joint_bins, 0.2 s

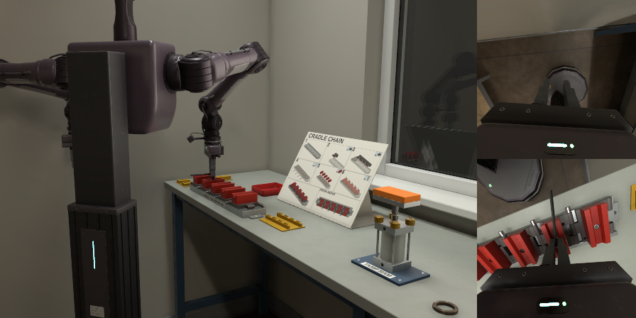R joints 104 23 -132 98 -52 8 -138, 472 -126 97, 0 0 -100, 86 51 0, 4. L joints 80 97 -97 132 -77 -10 -22, 285 370 141, 0 0 -100, 57 -82 0, 26. Torso joints 792. Base. Camera -1213 -740 471, 94 28 -17, 29 -96 0

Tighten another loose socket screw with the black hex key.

126 127 127 126 129 127 127 1 128 128 128 128 128 128 128 59 128 128 128 128
